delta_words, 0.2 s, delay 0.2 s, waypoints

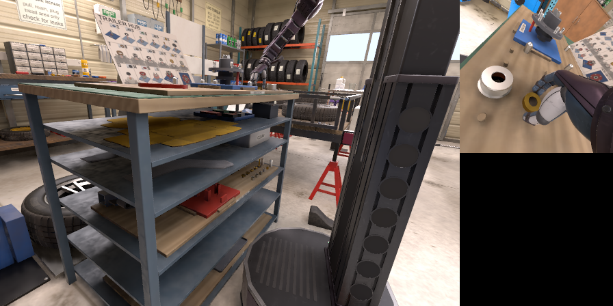R 151 5 1160, 8 99 -11, -80 0 -61, 46, tips 12 10 104, 20 69 105, 5 69 105, -8 34 55, -18 33 50. Base. Camera 891, 2 30 95, 100 -5 0

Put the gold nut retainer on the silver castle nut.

R right 0 cw 1 close 11t501506500i500495500m500495500r500500500l500500499 B500500500
